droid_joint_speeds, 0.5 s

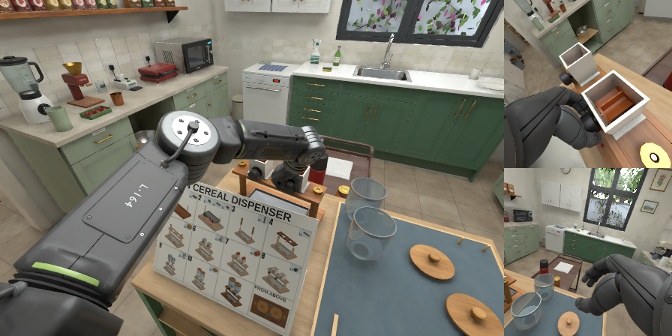R joints 74 67 -41 94 88 -69 35, 574 -331 453, 20 50 -84, 98 -8 19, 26, tips 12 20 104, 20 58 105, 5 59 106, -8 34 55, -18 32 50. L joints 99 15 -121 59 88 -75 131, 667 156 191, 16 -28 -95, -16 -95 26, 31, tips 12 -16 104, 20 -61 106, 5 -59 106, -9 -36 47, -19 -35 43. Torso joints 850. Base. Head 25 36. Camera 134 35 655, 73 34 -59, 42 -91 0

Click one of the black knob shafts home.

[0.00, 0.00, 0.00, 0.01, 0.00, 0.00, 0.00, 0.68, 0.000, 0.000, 0.000, 0.000, 0.000, 0.000, 0.000, 0.000, 0.000, 0.000, 0.000, 0.000, 0.000, 0.000, 0.000, 0.00, 0.01, 0.00, 0.01, 0.00, 0.00, 0.01, 0.36, 0.001, 0.019, -0.001, 0.000, -0.019, 0.000, 0.000, -0.024, 0.000, 0.000, 0.003, 0.010, 0.000, 0.003, 0.008, 0.000, 0.000, 0.000, 0.000, 0.00, 0.00]
